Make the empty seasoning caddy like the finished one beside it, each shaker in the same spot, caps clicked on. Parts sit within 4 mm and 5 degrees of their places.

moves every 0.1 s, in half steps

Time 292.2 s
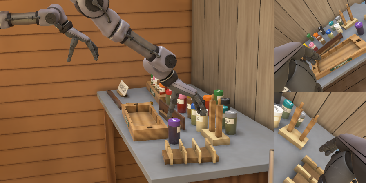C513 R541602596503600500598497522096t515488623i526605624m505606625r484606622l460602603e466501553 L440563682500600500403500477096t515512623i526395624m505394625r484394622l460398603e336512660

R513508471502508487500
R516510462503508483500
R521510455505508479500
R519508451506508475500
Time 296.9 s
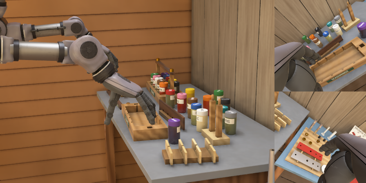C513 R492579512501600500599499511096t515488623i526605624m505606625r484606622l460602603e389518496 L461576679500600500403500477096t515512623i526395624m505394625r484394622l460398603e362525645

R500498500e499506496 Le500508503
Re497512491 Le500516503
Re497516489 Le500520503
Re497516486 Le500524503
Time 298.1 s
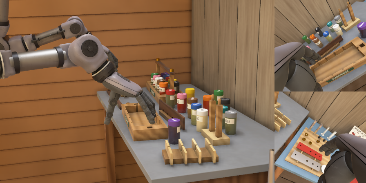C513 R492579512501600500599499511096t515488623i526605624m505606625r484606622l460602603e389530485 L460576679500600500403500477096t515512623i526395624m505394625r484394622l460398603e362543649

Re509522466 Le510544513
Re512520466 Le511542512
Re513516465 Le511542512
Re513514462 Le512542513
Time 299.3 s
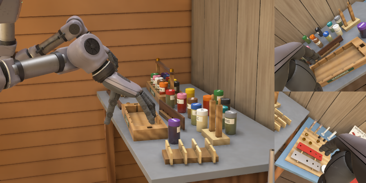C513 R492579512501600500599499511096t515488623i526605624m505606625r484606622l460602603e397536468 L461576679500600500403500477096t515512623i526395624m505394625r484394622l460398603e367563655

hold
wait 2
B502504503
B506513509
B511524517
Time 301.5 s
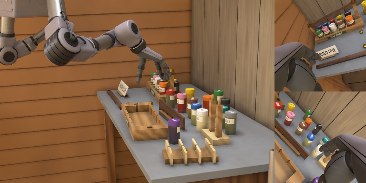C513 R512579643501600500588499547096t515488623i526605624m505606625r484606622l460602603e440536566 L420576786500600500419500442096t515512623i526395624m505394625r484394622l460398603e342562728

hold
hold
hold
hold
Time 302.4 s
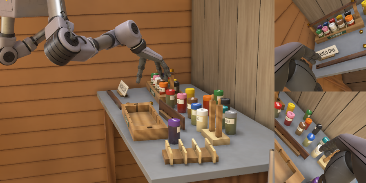C513 R512579643501600500588499547096t515488623i526605624m505606625r486588622l462594607e440536566 L420576785500600500419500442096t515512623i526395624m505394625r484394622l460398603e342562727

Rr504443458l512440482
Rr502465447l509451455
Rr500489468l504479459
Rl500499479
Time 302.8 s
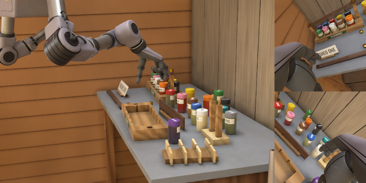C513 R512579643501600500588499547096t515488623i526605624m505606625r489540571l473536568e440536566 L420576785500600500419500442096t515512623i526395624m505394625r484394622l460398603e342562727

Rr500500495l500500494
R502504493500502500500t500502501i500498501m500498500l500500495
R506522469500506500500t500505501i499495501m500494500
R512542444500510500500t500508501i499492501m500491500
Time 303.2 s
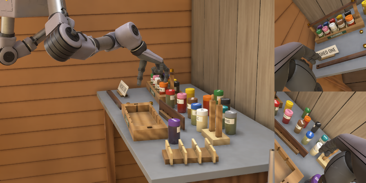C513 R513582639501600500589499545095t515492624i525601626m505602625r489540566l473537559e442532563 L420576786500600500419500442096t515512623i526395624m505394625r484394622l460398603e342562727

R517554425501514499500t500510501i499491500m500490500
R518556424501514499500t500510500i499491500m500490500
R519560421500514497500t500510500i499490500m500490500
R519558421500516497500t500510500i499490500m500490500
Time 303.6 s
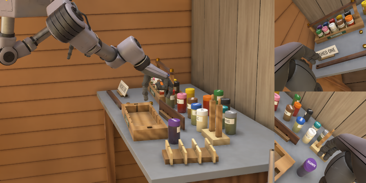C513 R517594623502600500594498535069t515505624i524588626m505589625r489540566l473537559e446517554 L420576785500600500419500442096t515512623i526395624m505394625r484394622l460398603e342562727

R517560417501516499500t500511500i499490500m500489500
R519558421501516499500t500511500i499490500m500489500
R520560420500516497500t500510500i499489500m500489500
R517558423500516497500t500510500i499489500m500489500
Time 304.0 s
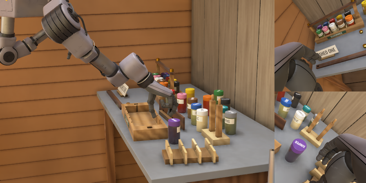C513 R521607606503600501597497524041t515518625i523574626m505574625r489540566l473537559e443517553 L420576786500600500419500442096t515512623i526395624m505394625r484394622l460398603e342562727

R519558418500516497500t500510500i499494500m500490500
R517556423500514497500t500508500i499494500m500495500
R517556425500514500500t500503500m500497500
R517552431500514500500
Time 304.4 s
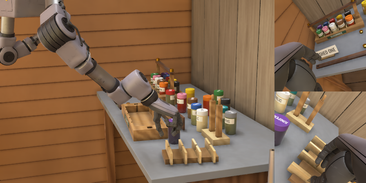C513 R524617591504600501599496515026t515526625i522567626m505567625r489540566l473537559e439524556 L420576785500600500419500442096t515512623i526395624m505394625r484394622l460398603e342562727

R512538449500510497500t500505499i500496499m500496499r500501499
R508524468500508497500t500502500i500499500m500499500r500501500
R503512486
Ri500501500r500500501
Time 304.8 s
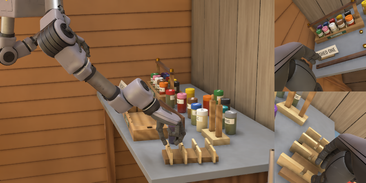C513 R526623583505600501599495509022t515528625i522566626m505565625r489541566l473537559e438529559 L420576785500600500419500442096t515512623i526395624m505394625r484394622l460398603e342562727

R500500500
hold
R499502499t500503500i500498500m500498500
R499516499t500506500i500495500m500495500
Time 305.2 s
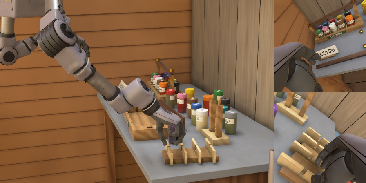C513 R526624583505600501599495509020t515529625i522565625m505564625r489540566l473537559e437529559 L420576785500600500419500442096t515512623i526395624m505394625r484394622l460398603e342562727

R499532499499500501500m500495500
R499540499t500505500i500495500m500495500
R500538500t500505500i500495500m500495500
R500528500t500505500i500495500m500495500
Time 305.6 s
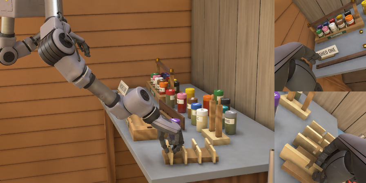C513 R526632583504600500599496509007t515536625i521558625m505558626r489540566l473537559e436536565 L420576785500600500419500442096t515512623i526395624m505394625r484394622l460398603e342562727

R501518501t500505500i499495500m500495500
Rt500502500i500497500m500499500
Rt502516494i499493497m500493496r500500498l500500499
R500502500t504529486i499487494m500488493r500500497l500500497
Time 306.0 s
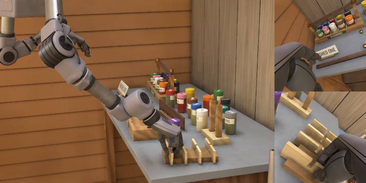C513 R526633583504600500599496509003t515537625i521556625m505555625r489540565l473537559e436538567 L420576785500600500419500442096t515512623i526395624m505394625r484394622l460398603e342562727

Rt505537480i499483491m500484490r500500497
Rt505535481r500500497l500500498
Rt505534482m500484491r500500497l500500498
Rr500500497l500500498
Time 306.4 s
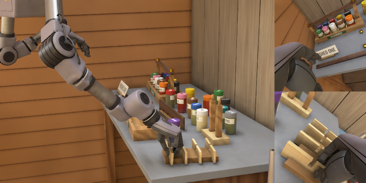C513 R526633583504600500599496509002t515539624i521556625m505555625r489540561l473537555e436539567 L420576785500600500419500442096t515512623i526395624m505394625r484394622l460398603e342562727

Rr500500497l500500498
hold
Rr500501497l500501498
R501498499
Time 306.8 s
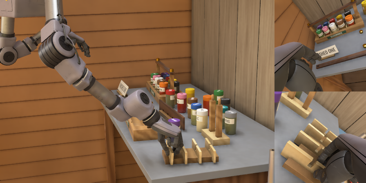C513 R526633583504600500599496509002t515539624i521556625m505555625r488541557l473538553e436539567 L420576785500600500419500442096t515512623i526395624m505394625r484394622l460398603e342562727

hold
Rr500501499l500501499
R501500499
hold
Rr500501499l500501499
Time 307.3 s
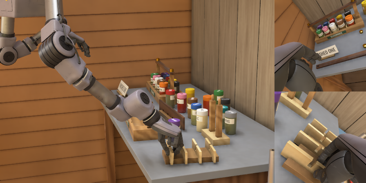C513 R526633583504600500599496509002t515539624i521556625m505555625r488542556l472539552e436538567 L420576785500600500419500442096t515512623i526395624m505394625r484394622l460398603e342562727

R501494499
R501484499
R501468501
R500450506500498500500
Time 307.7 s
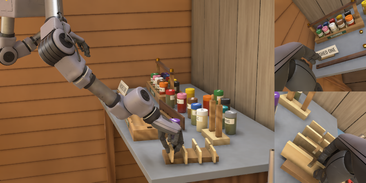C513 R526631583504600500599496509002t515539624i521556625m505556625r488543555l472540551e436535564 L420576786500600500419500442096t515512623i526395624m505394625r484394622l460398603e342562727

R495444524500492500500
R492444547500482500500
R487454573500474500500
R485466592500466500500
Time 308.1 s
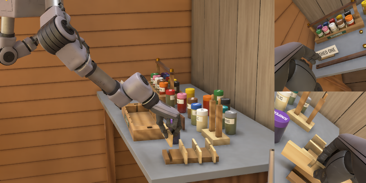C513 R525618592505600500598495521002t515539624i521556625m505555625r488543555l472540551e438526557 L420576785500600500419500442096t515512623i526395624m505394625r484394622l460398603e342562727

R482474603500462500500
R482476606500462500500
R482474606500462500500
R484474604500460500500
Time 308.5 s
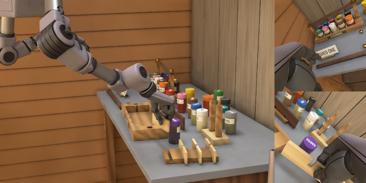C513 R521613614505600501589495546002t515539624i521556625m505555625r488543555l472540551e437530561 L420576785500600500419500442096t515512623i526395624m505394625r484394622l460398603e342562727

R484478604500460500500
R482480606500460500500
R482488603500462500500
R485498603499462499500
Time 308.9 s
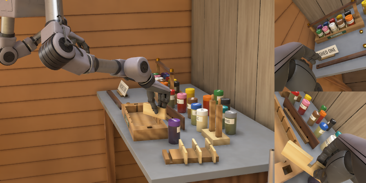C513 R518609633505600502574495567002t515539624i521556625m505555625r488543555l472540551e435542571 L420576786500600500419500442096t515512623i526395624m505394625r484394622l460398603e342562727

R484506604500460500500
R484510607500460500500
R482512606500460500500
R482512606500460500500
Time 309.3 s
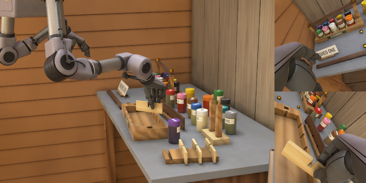C513 R514611658505600503549495587002t515539624i521556625m505555625r488543555l472540551e433556592 L420576785500600500419500442096t515512623i526395624m505394625r484394622l460398603e342563727

R484512604500462500500
R484512604499462499500
R482512609499460499500
R482512609500460500500
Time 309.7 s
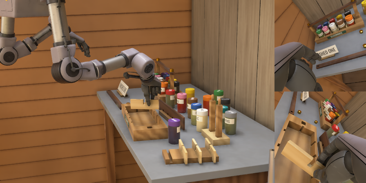C513 R510614681505600504522495597002t515539624i521556625m505555625r488543555l472540551e434564617 L420576785500600500419500442096t515512623i526395624m505394625r484394622l460398603e342563727

R484512604500462500500
R484512604500462500500
R484514599499464499500t506533482i499482492
R485518592499466499500
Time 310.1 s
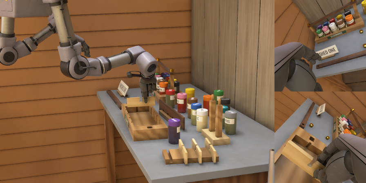C513 R507617703504600505494496600001t515539624i521556625m505555625r488543555l472540551e438563639 L420576785500600500419500442096t515512623i526395624m505394625r484394622l460398603e342562727

R489520566500476500500
R494518537500486500500
R497512514500494500500
hold
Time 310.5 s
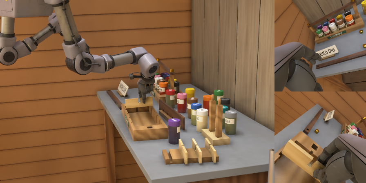C513 R505620713504600505482496598001t515539624i521556625m505555625r488543555l472540551e441561649 L420576785500600500419500442096t515512623i526395624m505394625r484394622l460398603e342562727

hold
hold
hold
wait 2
R500502497504496501500
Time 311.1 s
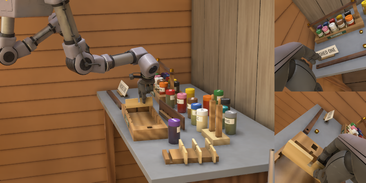C513 R505620713504600505482496598001t515539624i521556625m505555625r488543555l472540551e441561649 L420576785500600500419500442096t515512623i526395624m505394625r484394622l460398603e342562727

R501502496510492502500
R501504496510494502500
R500506497
R497508500501498501500
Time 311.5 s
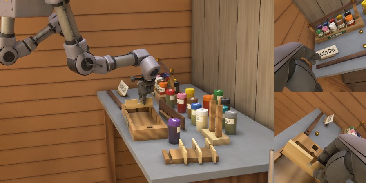C513 R505622712502599510478490597001t515539624i521556625m505555625r488543555l472540551e443561646 L420576785500600500419500442096t515512623i526395624m505394625r484394622l460398603e342562727

R499508499
hold
R500504497
R499504501
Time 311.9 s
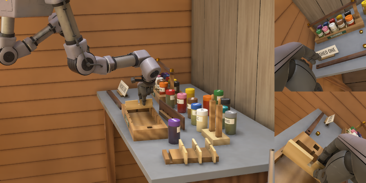C513 R505623712502599511478490597001t515539624i521556625m505555625r488543555l472540551e444561646 L420576785500600500419500442096t515512623i526395624m505394625r484394622l460398603e342562727

R497504503
R497502503
R499504499
R500504497
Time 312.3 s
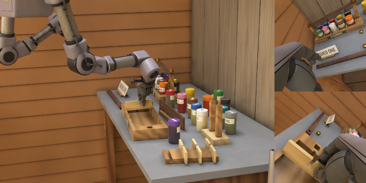C513 R504623712502599510478490597001t515539624i521556625m505555625r488543555l472540551e443561646 L420576785500600500419500442096t515512623i526395624m505394625r484394622l460398603e342562727

R500504497
R500502500
R500504503
R501504501500500503500
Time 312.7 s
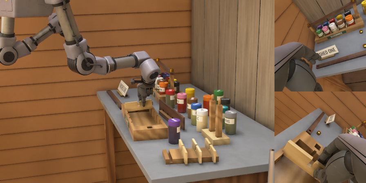C513 R504624712502599510478490597001t515539624i521556625m505555625r488543555l472540551e443561646 L420576785500600500419500442096t515512623i526395624m505394625r484394622l460398603e342562727

R503506500
hold
hold
hold
R500502500
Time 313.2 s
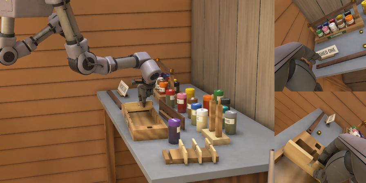C513 R505625712501599510478490597001t515539624i521556625m505555625r488543555l472540551e445561646 L420576785500600500419500442096t515512623i526395624m505394625r484394622l460398603e342562727

R500506500499500501500t505532483i498481491
R500510500
R500512500
R500512500
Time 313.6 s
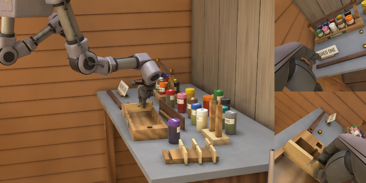C513 R505627712500600510478490597001t515539624i521556625m505555625r488543555l472540551e445561647 L420576785500600500419500442096t515512623i526395624m505394625r484394622l460398603e342562727

R500512500
R501512499
R500512500
R500510500500500503500
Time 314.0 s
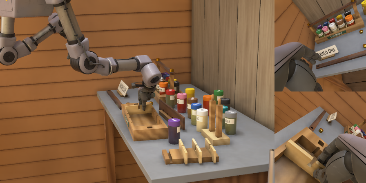C513 R505629712500600510478490597001t515539624i521556625m505555625r488543555l472540551e446561647 L420576785500600500419500442096t515512623i526395624m505394625r484394622l460398603e342562727

R500512500
R503510500500500503500
R503510500
R500510500
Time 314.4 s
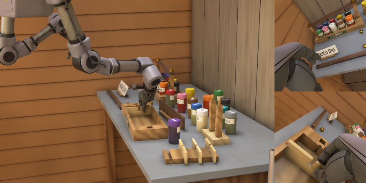C513 R505632712498599510478490597001t515539624i521556625m505555625r488543555l472540551e448560648 L420576785500600500419500442096t515512623i526395624m505394625r484394622l460398603e342562727

hold
R500502500499500501500
hold
hold
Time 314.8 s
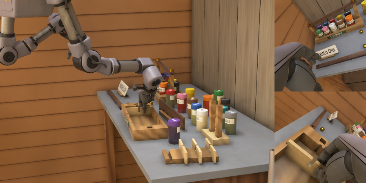C513 R505632712498600509478490597001t516539624i521556625m505555625r488543555l472540551e448560648 L420576785500600500419500442096t515512623i526395624m505394625r484394622l460398603e342562727

R499504499t502520492i499488496m500490495
Rt500504499i500498499m500498499
Rt500499500i500501500m500501500
hold
Ri500501500m500501500
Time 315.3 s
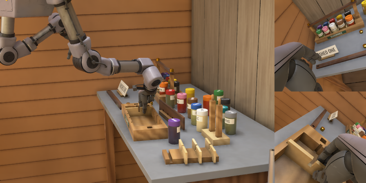C513 R505632712498600509478490597006t515537624i521558625m505557625r488543555l472540551e448560648 L420576785500600500419500442096t515512623i526395624m505394625r484394622l460398603e342562727

Rt500500499
R500500500t500496500i500504500m500504500
Rt500491500i501508500m500508500r500498504l500499503
Rt500491500i501508500m500508500r500499505l500499504
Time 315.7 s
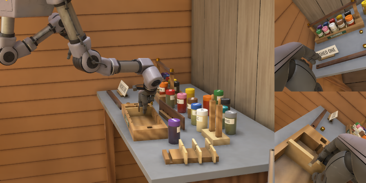C513 R505632712498600509478490597018t515531624i522564625m505563625r488542558l472539553e449560648 L420576785500600500419500442096t515512623i526395624m505394625r484394622l460398603e342562727

Rt500495500i500504500m500504500r500499505l500499504
Rr500499506l500499505
Ri500499500
R500486500r500499504l500499503
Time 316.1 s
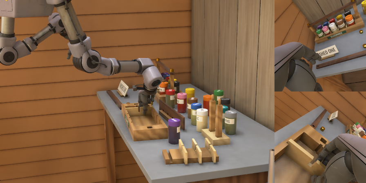C513 R505632712498600509478490597023t515528624i522566625m505566625r489541564l473538558e449560648 L420576785500600500419500442096t515512623i526395624m505394625r484394622l460398603e342562727

R500452500
R502428490500504500500
R506426472500510500500
R514446448499520501500
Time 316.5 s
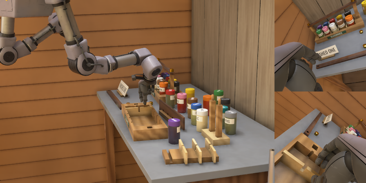C513 R506619708498600510483490598023t515528624i522566625m505566625r489540566l473538559e444562644 L420576786500600500419500442096t515512623i526395624m505394625r484394622l460398603e342562727

R521468421499530501500
R526484403499536501500
R526494394499538501500
R528496396500540500500
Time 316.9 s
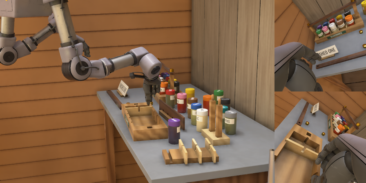C513 R511615688500600509509491599023t515528624i522566625m505566625r489540566l473538559e441564625 L420576785500600500419500442096t515512623i526395624m505394625r484394622l460398603e342562727

R528496393500540500500
R526494394500540500500
R528494396499540501500
R528496396499540501500
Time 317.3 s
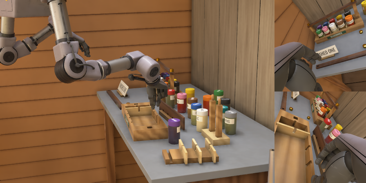C513 R517614666502600508538492592023t515528624i522566625m505566625r489540566l473538559e440559602 L420576785500600500419500442096t515512623i526395624m505394625r484394622l460398603e342562728

R528496396500540500500
R526496394500540500500
R526494397497538500500
R529496394497540500500
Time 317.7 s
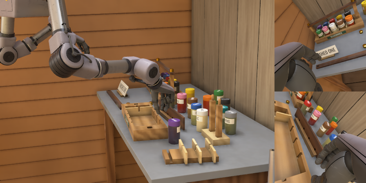C513 R523612644503600506563493578023t515528624i522566625m505566625r489540566l473538559e440549581 L420576785500600500419500442096t515512623i526395624m505394625r484394622l460398603e342562728

R528496396499540499500
R526498397499540499500
R526502397499540501500
R528508396499540501500
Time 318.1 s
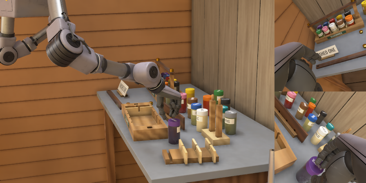C513 R529612622504600505583494556023t515528624i522566625m505566625r489540566l473538559e442537567 L420576786500600500419500442096t515512623i526395624m505394625r484394622l460398603e342562727

R528518396497540500500
R525526401497538500500
R526532400497540500500
R526532400499540499500
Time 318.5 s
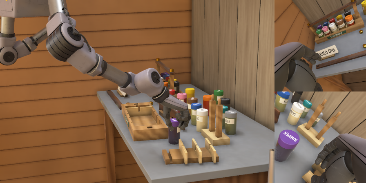C513 R534617601505600502595495531023t515528624i522566625m505566625r489540566l473538559e443532563 L420576785500600500419500442096t515512623i526395624m505394625r484394622l460398603e342562727

R525532404500538500500
R521528416499532501500
R518522438497524500500
R511512465499514499500
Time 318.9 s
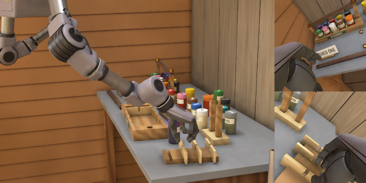C513 R538622585505600501599495511023t515528624i522566625m505566625r489540566l473538559e444533564 L420576785500600500419500442096t515512623i526395624m505394625r484394622l460398603e342562727

R503508486
hold
hold
hold
hold
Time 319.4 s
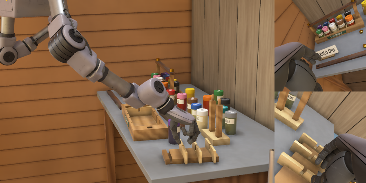C513 R538623584505600501599495510023t515528624i522566625m505566625r489540566l473538559e444534565 L420576785500600500419500442096t515512623i526395624m505394625r484394622l460398603e342562727

R500516500500502500500i500499500m500499500
R500530500t500503500i500496500m500496500
R499540501t500504500i500495500m500495500
R500538500i500495500m500495500
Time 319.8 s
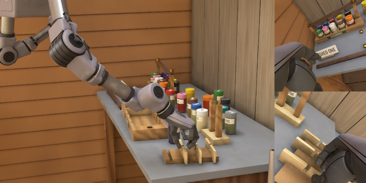C513 R538628584505600501599495509017t515530624i522563625m505562625r489540566l473538559e444538569 L420576786500600500419500442096t515512623i526395624m505394625r484394622l460398603e342562727

R501530499t500503500i500495500m500495500
R503520500t500503500i500495500m500495500
R500510500t500503500i499495500m500495500
Rt500503500i499495500m500495500
